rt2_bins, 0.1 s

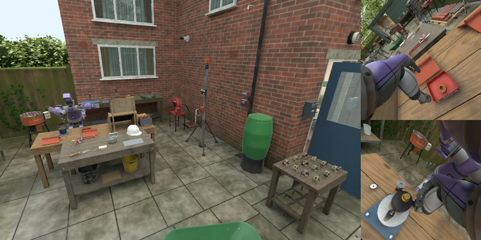R 489 -103 976, -1 1 -100, -96 -27 1, 20, tips 15 28 125, 24 64 126, 7 63 126, -10 40 66. L 495 231 1004, 3 9 -100, -100 -1 -3, 49, tips 15 -3 124, 15 -90 125, 6 -44 74, -10 -40 66. Base. Camera 4045 544 2097, -85 40 -34, 42 91 1

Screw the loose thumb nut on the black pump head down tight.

0 128 128 128 127 128 127 246 128 133 126 128 125 127 128 125 127 128 128 127 128 128 128 128 128 128 124 128 128 128 128 128 128 128 128 128 128 128 128 128 128 128
